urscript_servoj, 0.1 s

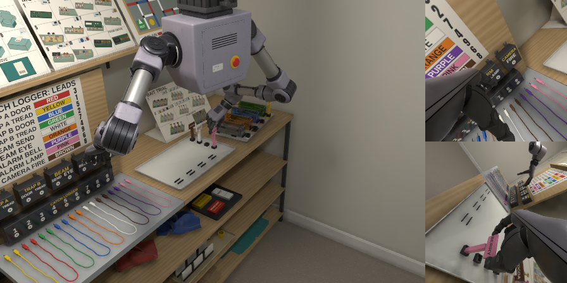R joints -27 30 114 69 -65 -100, 284 -276 114, 33 8 -94, -7 100 6, 28, tips 14 16 124, 23 74 126, 5 44 70, -11 40 62, -27 38 56. L joints -57 48 129 -5 -36 52, 246 377 204, 0 0 -100, -100 0 0, 96, tips 15 12 123, 26 -105 124, 5 -106 125, -16 -106 122, -40 -102 103. Torso joints 793. Base. Camera -1062 965 1060, 64 -59 -49, -69 -73 -2
servoj([-0.4629, 0.5292, 1.9829, 1.1970, -1.1367, -1.7462]) # right
rq_move(180) # right
set_thumb([0.014, 0.016, 0.124]) # right
set_index([0.023, 0.074, 0.126]) # right
set_middle([0.005, 0.044, 0.070]) # right
set_ring([-0.011, 0.040, 0.062]) # right
set_little([-0.027, 0.038, 0.056]) # right
servoj([-0.9931, 0.8463, 2.2470, -0.0862, -0.6323, 0.9147]) # left
rq_move(0) # left
set_thumb([0.015, 0.012, 0.123]) # left
set_index([0.026, -0.105, 0.124]) # left
set_middle([0.005, -0.106, 0.125]) # left
set_ring([-0.016, -0.106, 0.122]) # left
set_little([-0.040, -0.102, 0.103]) # left
set_torso([0.793])
set_base([0.000, 0.000, 0.0000])

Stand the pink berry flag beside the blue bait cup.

servoj([-0.4902, 0.5935, 2.0631, 1.2131, -1.1206, -1.6637]) # right
rq_move(219) # right
set_thumb([0.017, 0.037, 0.121]) # right
set_index([0.021, 0.053, 0.121]) # right
set_middle([0.005, 0.044, 0.067]) # right
set_ring([-0.011, 0.041, 0.059]) # right
set_little([-0.027, 0.038, 0.055]) # right
servoj([-0.9920, 0.8439, 2.2474, -0.0844, -0.6332, 0.9110]) # left
set_base([0.000, 0.000, 0.0001])
